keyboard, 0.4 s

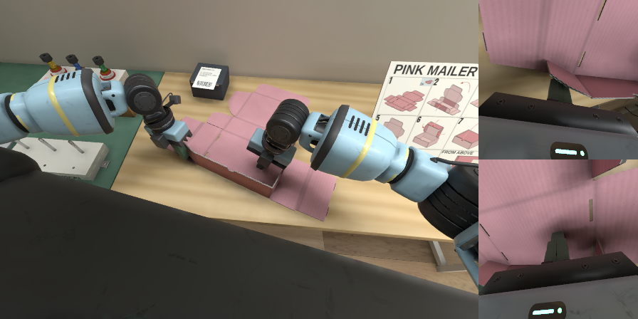R 65 511 302, -16 98 10, 87 19 -45, 0. L -163 498 329, 22 97 -11, 87 -25 -44, 0. Base. Head 16 58. Camera 526, 0 85 53, 100 0 0

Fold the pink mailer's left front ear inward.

R> z5 L> d72 r5 w1
